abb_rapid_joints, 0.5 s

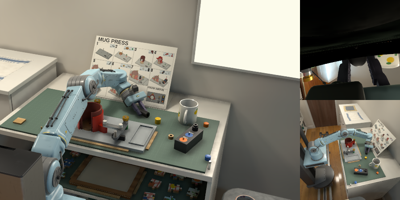R joints -5 67 -18 47 -70 114 -99, 681 -151 884, -41 -71 -58, 87 -49 -1, 26. Torso joints 442. Base. Camera -823 -572 1762, 86 22 -46, 27 -96 5
MoveAbsJ [-5.1,66.7,-17.7,47.0,-70.1,114.4,-98.9], vmax, fine, tool0;
g_MoveTo 26.4;
Set_torso [442.4];
Set_base [0.0,0.0,0.0];

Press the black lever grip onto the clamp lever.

MoveAbsJ [-5.6,62.6,-20.2,45.5,-71.2,119.4,-106.0], vmax, fine, tool0;
g_MoveTo 0.5;
